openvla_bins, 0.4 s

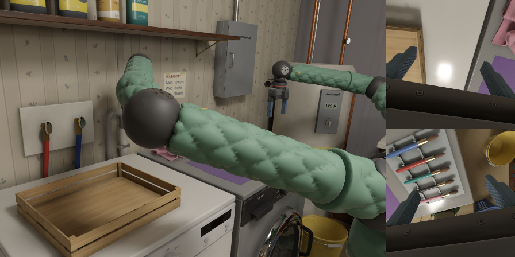R 411 -77 1418, -3 97 26, 75 -15 65, 110. L -193 -18 1062, -3 97 26, 74 -15 65, 110. Base. Camera 449, 4 -97 -26

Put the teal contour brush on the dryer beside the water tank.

129 128 128 128 128 128 255 129 128 128 128 128 128 255 124 148 150
